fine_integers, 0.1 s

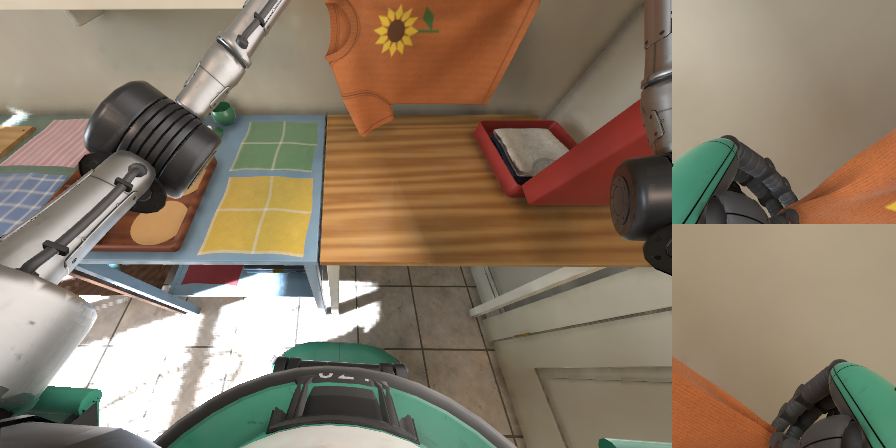R 783 -344 1153, 56 -11 -82, 83 -4 56, 0, tips 16 47 122, 18 61 126, 3 56 125, -12 51 122, -28 53 109. L 762 16 1152, 57 3 -82, -82 -4 -57, 0, tips 16 -46 122, 20 -61 126, 4 -59 125, -12 -54 122, -28 -56 109. Base. Head 3 49. Camera 138 4 1266, 54 3 -84, 5 -100 -1
78252,-34371,115343,19109,17846,4798,0,1557,4698,12172,1816,6130,12640,312,5610,12530,-1237,5099,12208,-2787,5274,10945,76200,1610,115236,-19120,18290,-5669,0,1590,-4606,12163,2005,-6111,12557,429,-5874,12495,-1249,-5411,12163,-2761,-5566,10943,0,0,0,506,8499

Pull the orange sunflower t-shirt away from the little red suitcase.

79497,-34323,115392,19115,17782,4808,32,1946,7212,10772,1943,3910,11785,483,4684,12084,-1237,5091,12207,-2779,5271,10946,77446,1660,115289,-19089,18255,-5712,0,1958,-7032,10757,1971,-4154,11734,466,-5008,12099,-1248,-5482,12160,-2753,-5562,10944,-1087,-75,5,497,8492
